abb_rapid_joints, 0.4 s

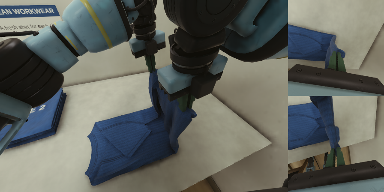R joints 142 30 -80 118 115 -111 77, 373 -133 289, 5 -22 -97, 25 -94 22, 6. L joints 131 -4 -74 53 -86 98 -106, 577 -77 286, 5 -21 -98, 24 -95 22, 2. Torso joints 380. Base. Head -6 43. Camera 206 -8 488, 73 -7 -68, -10 -99 0
T_ROB_R: MoveAbsJ [141.9,29.5,-80.4,118.0,115.0,-110.9,76.9], vmax, fine, tool0;
T_ROB_R: g_MoveTo 6.4;
T_ROB_L: MoveAbsJ [130.9,-4.2,-73.6,52.5,-85.8,97.5,-106.3], vmax, fine, tool0;
T_ROB_L: g_MoveTo 2.2;
Set_torso [380.2];
Set_base [0.0,0.0,0.0];
Set_head [-5.8,43.1];

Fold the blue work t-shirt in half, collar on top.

T_ROB_R: MoveAbsJ [140.3,27.3,-80.0,118.0,114.4,-110.1,79.2], vmax, fine, tool0;
T_ROB_R: g_MoveTo 4.5;
T_ROB_L: MoveAbsJ [129.7,-1.1,-73.9,57.5,-85.7,97.7,-104.7], vmax, fine, tool0;
T_ROB_L: g_MoveTo 0.0;
Set_base [-0.1,0.1,0.0];
Set_head [-5.6,43.0];
